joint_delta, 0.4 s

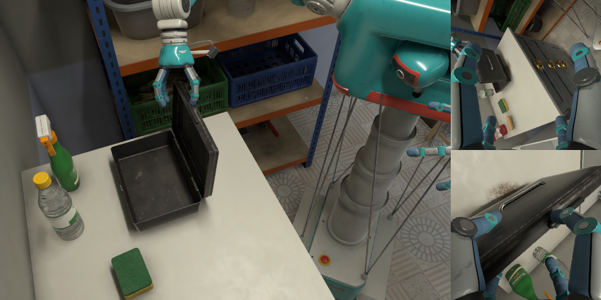R joints -35 81 41 113 -78 64 -154, 358 -521 1104, 53 28 -80, 82 -41 39, 81, tips 0 -47 123, 48 0 123, 0 47 123, -47 0 123. L joints 68 35 -33 100 -70 87 -150, 385 25 1214, -28 -68 -67, -73 61 -31, 126, tips 0 73 123, 73 0 123, 0 -73 123, -73 0 123. Torso joints 532. Camera 969 -145 1781, -58 -24 -77, -39 92 0

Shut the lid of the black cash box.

R629567330327603454530512t500494500i507500500m500506500r494500500 L500500500499500500500500
